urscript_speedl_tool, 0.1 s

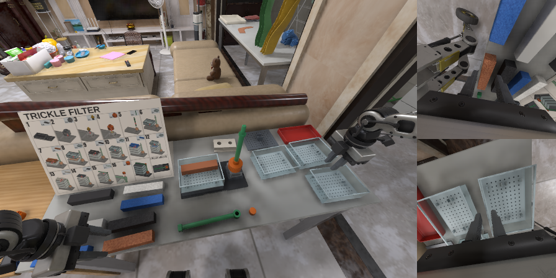R 452 477 316, 0 100 0, 14 0 -99, 22. L -278 487 72, 36 93 9, -23 0 97, 39. Base. Camera 1314, 0 74 68, 100 0 0

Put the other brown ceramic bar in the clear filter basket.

speedl(in_tool([0.000, 0.000, 0.000, 0.00, 0.00, 0.00]), a=5) # right
rq_move(205) # right
speedl(in_tool([0.000, 0.000, 0.000, 0.00, 0.00, 0.00]), a=5) # left
rq_move(165) # left
set_base([0.000, 0.000, 0.00])
